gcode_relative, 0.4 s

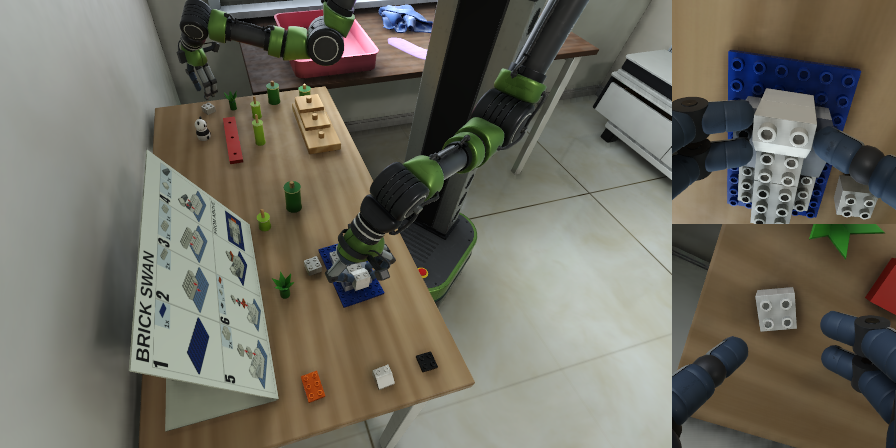R 373 -657 830, 0 3 -100, 10 99 3, 44, tips 0 -31 145, 12 30 147, -12 30 147. L 621 125 802, -7 4 -100, 87 -49 -8, 31, tips 0 24 128, 12 -24 131, -12 -24 130. Base. Camera 994 326 1464, -53 -38 -76, -61 80 2

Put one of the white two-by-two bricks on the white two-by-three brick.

T1 G91 G1 X-0.8 Y-0.7 Z-8.0 A0.0 B0.0 C0.0 S43.6
T2 G91 G1 X5.3 Y44.7 Z34.3 A-0.3 B-0.3 C1.6 S41.8
T2 M100 (thumb) 0.0 4.0 0.8
T2 M100 (index) 0.0 -4.3 0.0
T2 M100 (middle) 0.0 -2.4 1.0
